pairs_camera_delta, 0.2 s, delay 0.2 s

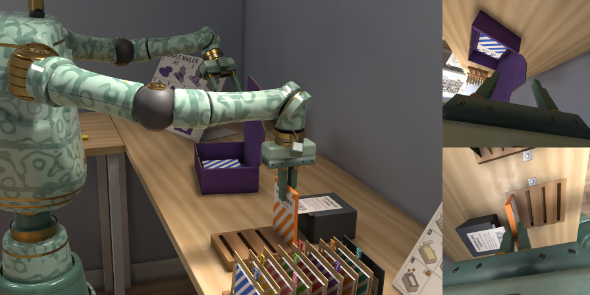R 146 104 1326, -1 95 31, -95 9 -29, 9. L 26 -174 1917, 36 88 -32, 85 -17 51, 70. Base. Camera 647, 1 -95 -31

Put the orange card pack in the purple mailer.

R: position x=-3 y=-76 z=-16 rotation rx=+0.5 ry=+1.5 rz=+0.9 grip=-1 | L: position x=+0 y=+0 z=+0 | base forward=+0 left=+0 turn_left=+0.0
